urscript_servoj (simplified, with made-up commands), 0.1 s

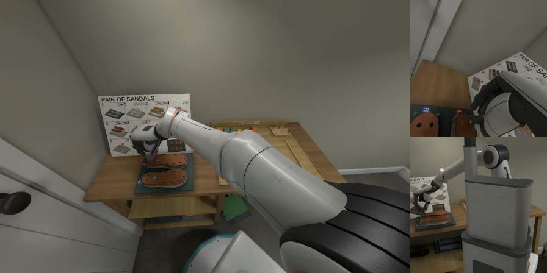R joints -77 13 101 37 36 -73, 100 663 882, -5 18 -98, -29 94 18, 11, tips 22 51 176, 34 83 178, 9 84 178, -14 57 94, -31 56 84. Torso joints 321. Base. Head 43 46. Camera -1 213 1389, 51 47 -72, 68 -73 0
servoj([-1.3466, 0.2331, 1.7568, 0.6469, 0.6256, -1.2666])
rq_move(234)
set_thumb([0.022, 0.051, 0.176])
set_index([0.034, 0.083, 0.178])
set_middle([0.009, 0.084, 0.178])
set_ring([-0.014, 0.057, 0.094])
set_little([-0.031, 0.056, 0.084])
set_torso([0.321])
set_base([0.000, 0.000, 0.0000])
set_head([0.7496, 0.8038])

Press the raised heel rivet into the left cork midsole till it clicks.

servoj([-1.3467, 0.2362, 1.7646, 0.6603, 0.6176, -1.2787])
rq_move(227)
set_thumb([0.021, 0.048, 0.177])
set_index([0.034, 0.084, 0.178])
set_ring([-0.014, 0.057, 0.093])
set_little([-0.030, 0.056, 0.084])
set_base([0.000, 0.000, -0.0001])
